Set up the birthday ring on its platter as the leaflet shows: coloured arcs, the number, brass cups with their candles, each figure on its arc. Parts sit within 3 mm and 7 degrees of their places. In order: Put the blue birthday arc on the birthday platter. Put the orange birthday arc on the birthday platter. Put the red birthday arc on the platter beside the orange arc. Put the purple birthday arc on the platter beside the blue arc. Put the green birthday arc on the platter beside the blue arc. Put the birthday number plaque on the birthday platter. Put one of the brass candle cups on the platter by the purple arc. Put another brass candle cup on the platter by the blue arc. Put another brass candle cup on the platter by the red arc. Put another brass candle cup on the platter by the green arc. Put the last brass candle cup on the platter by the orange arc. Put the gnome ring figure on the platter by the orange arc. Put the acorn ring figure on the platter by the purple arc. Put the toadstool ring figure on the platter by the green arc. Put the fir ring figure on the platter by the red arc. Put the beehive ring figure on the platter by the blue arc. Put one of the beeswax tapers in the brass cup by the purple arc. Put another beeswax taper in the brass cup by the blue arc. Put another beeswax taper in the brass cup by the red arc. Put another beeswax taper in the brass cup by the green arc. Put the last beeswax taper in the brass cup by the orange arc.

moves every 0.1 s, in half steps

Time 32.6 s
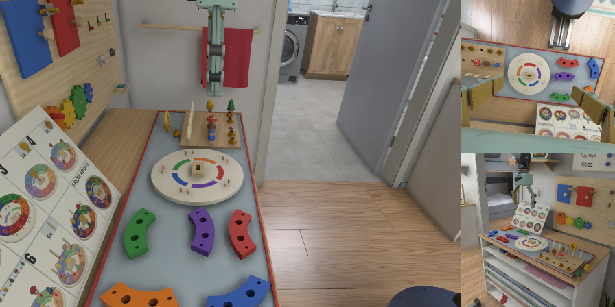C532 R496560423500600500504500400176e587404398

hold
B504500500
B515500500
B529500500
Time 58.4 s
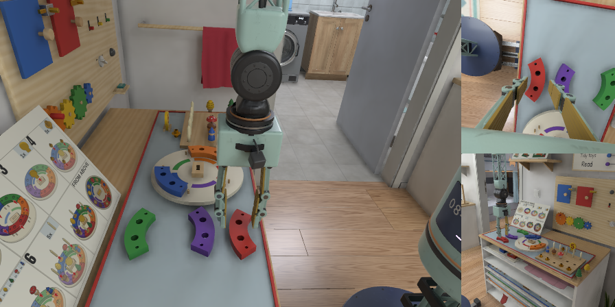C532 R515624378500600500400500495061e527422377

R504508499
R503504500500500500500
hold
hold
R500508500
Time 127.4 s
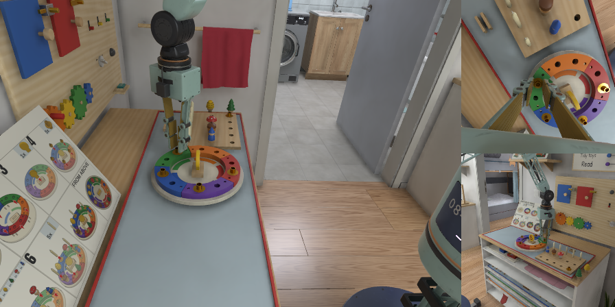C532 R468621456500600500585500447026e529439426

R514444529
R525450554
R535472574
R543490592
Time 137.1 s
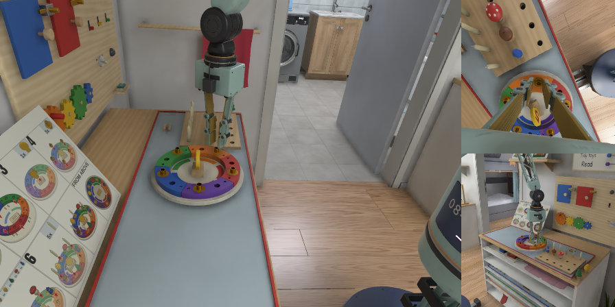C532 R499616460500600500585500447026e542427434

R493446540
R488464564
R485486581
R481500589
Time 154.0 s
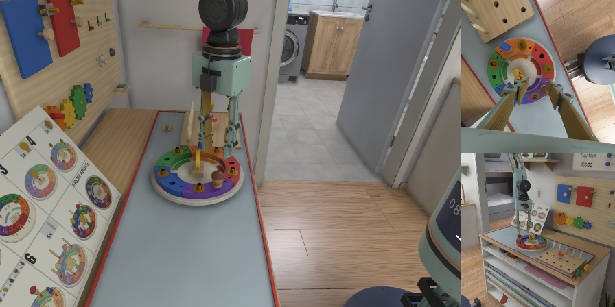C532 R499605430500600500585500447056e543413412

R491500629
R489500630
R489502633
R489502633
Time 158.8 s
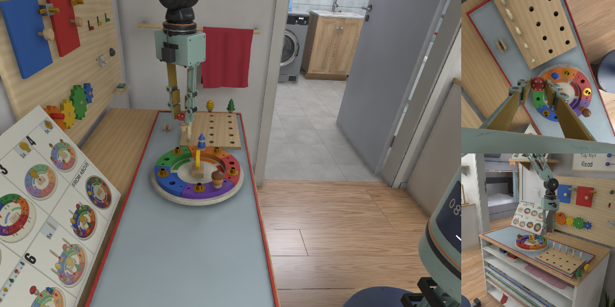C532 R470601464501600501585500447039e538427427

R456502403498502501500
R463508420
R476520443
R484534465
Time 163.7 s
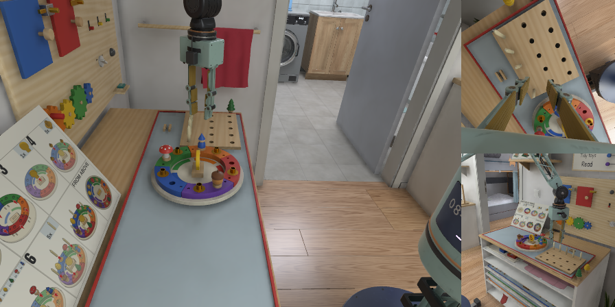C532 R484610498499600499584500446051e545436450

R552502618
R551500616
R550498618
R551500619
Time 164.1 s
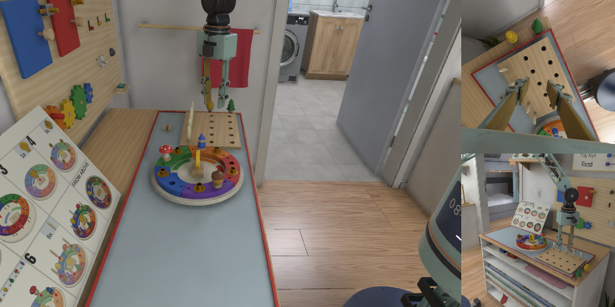C532 R495610523499600498584500446051e554441464

R551504616
R551502616
R549502610
R546502606
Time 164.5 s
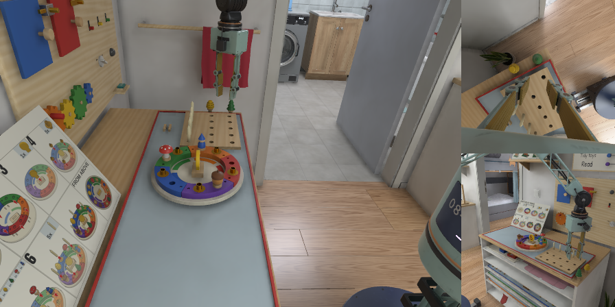C532 R506610547500600498584499446051e562448478

R538508589
R528516569
R517522540
R507522520
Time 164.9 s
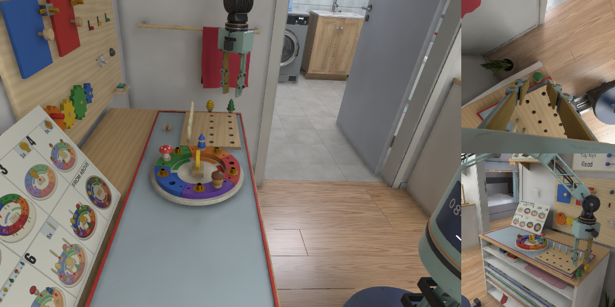C532 R512614560500600498584499446051e567456486

R501518504
R498510501
hold
R499502498
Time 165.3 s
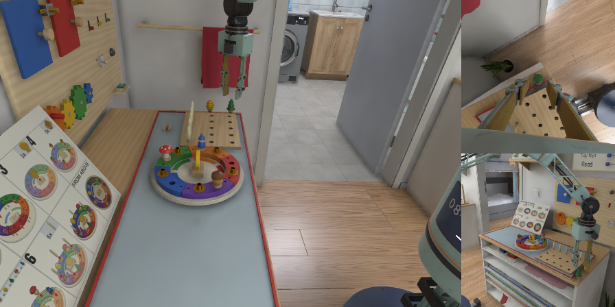C532 R512615561500600500584500446051e567458486

hold
hold
hold
R500506500
R499514498
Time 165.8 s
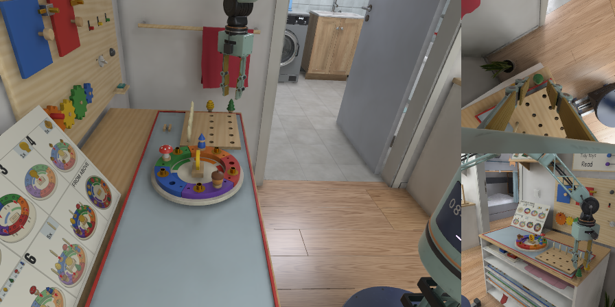C532 R512616560500600500584500446051e567458486

R499528498
R499538498
R499546498
R500548500
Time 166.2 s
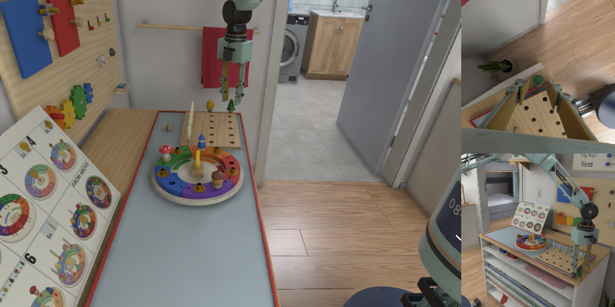C532 R511623560500600500584500446051e565463488

R500542500
R500534500
R500520500
R500512500500500500481
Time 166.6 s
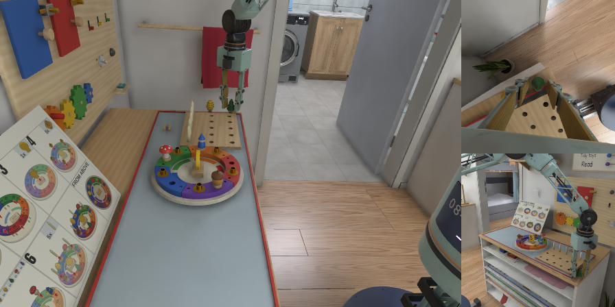C532 R511630560500600500584500446051e564468489

R500506500500500500500
hold
hold
hold
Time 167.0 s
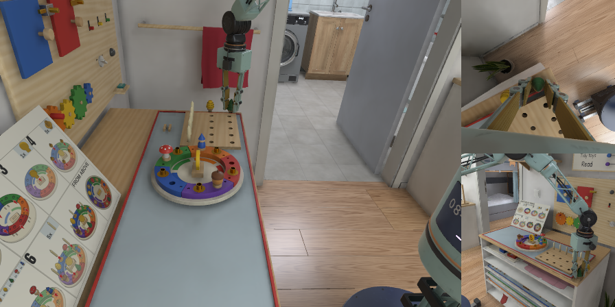C532 R511631560500600500584500446036e564468489

hold
R500500500500500500490
R500500500500500500490
R500498500500500500490
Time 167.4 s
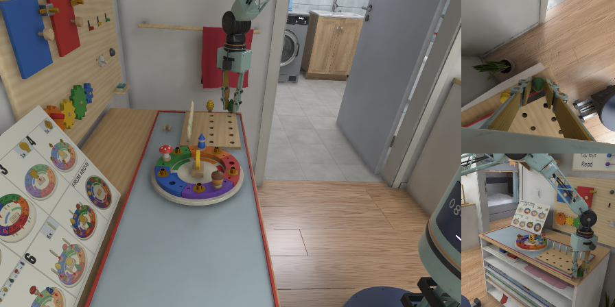C532 R511631560500600500584500446035e564468489

R500488500
R500474497
R500450490
R499432476
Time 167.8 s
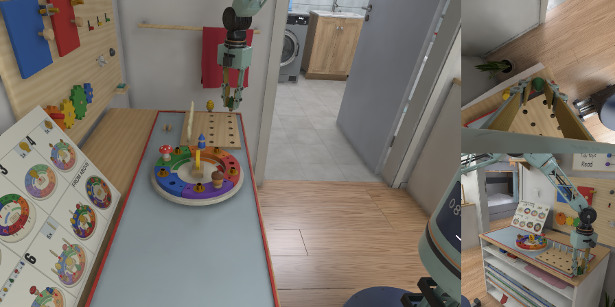C532 R511626559499600500584501446035e565463488

R500432450
R500452423
R501478400
R498492382
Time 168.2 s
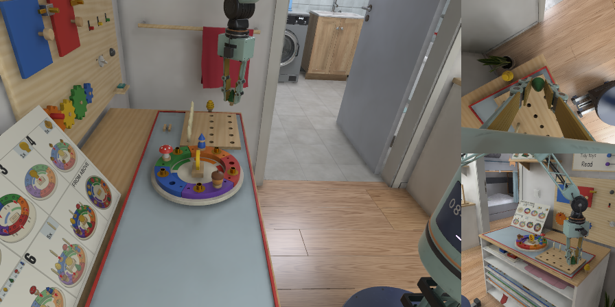C532 R511615544499600501584502446035e565447479

R498498372
R499500371
R499500371
R499500371
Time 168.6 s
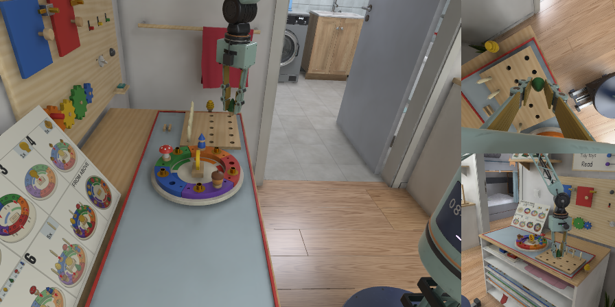C532 R511615517499600502584502446035e560435466

R501500370
R499500371
R499502371
R499500371
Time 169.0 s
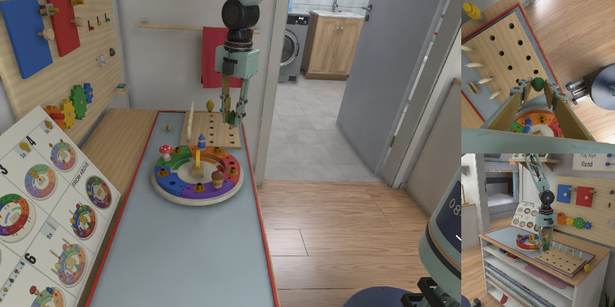C532 R511615490499600502584502446035e555427452

R499500371
R497500371
R499500374
R500502378
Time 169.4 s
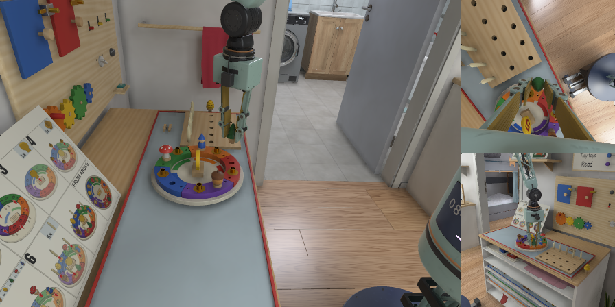C532 R511615463499600502584502446035e548421437

R500502396
R499502418
R499506448
R500510473
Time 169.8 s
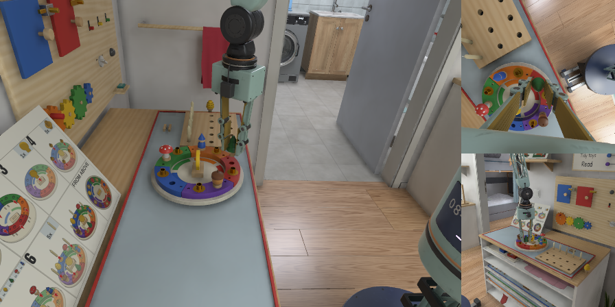C532 R511615445500600501584501446035e544419426

R500512490
R499512498
R500510500
R500506500
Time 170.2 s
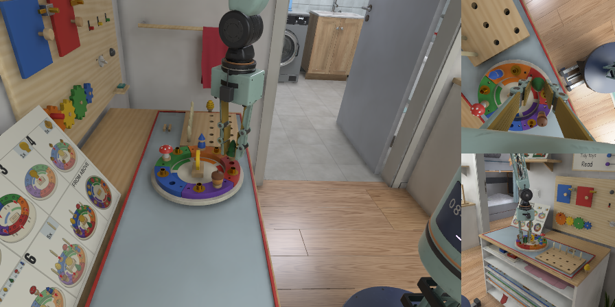C532 R511618444500600500584500446035e543421427

hold
hold
hold
R499502498
R499506498
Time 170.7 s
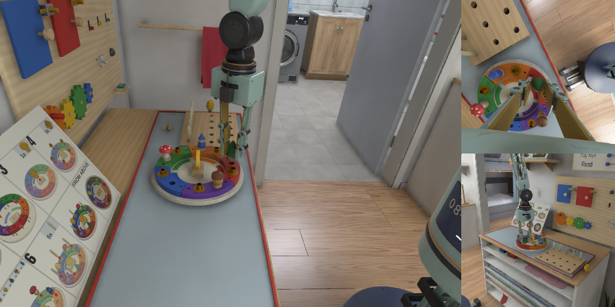C532 R511618443500600500584500446035e542421427

R500508500
R500510500
R500512500
R500512500
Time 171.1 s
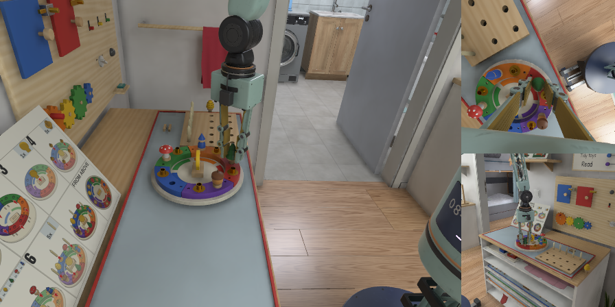C532 R511621443500600500584500446035e541423427

R500510500
R500512500
R500512500
R500510500
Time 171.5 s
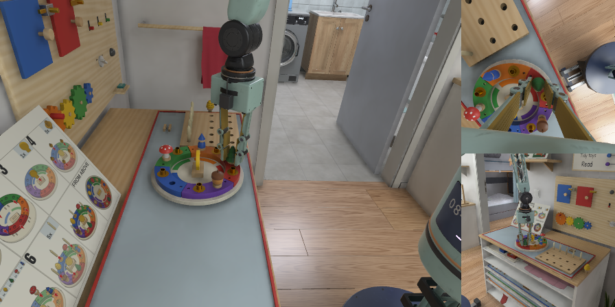C532 R511623443500600500584500446035e540425428

R500508500
hold
hold
R500502500500500500514
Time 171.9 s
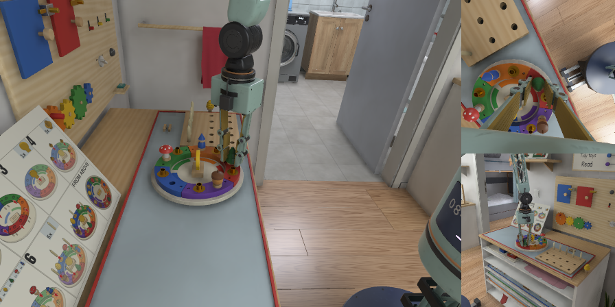C532 R511623443500600500584500446035e540425428

hold
hold
R500500500
hold
hold
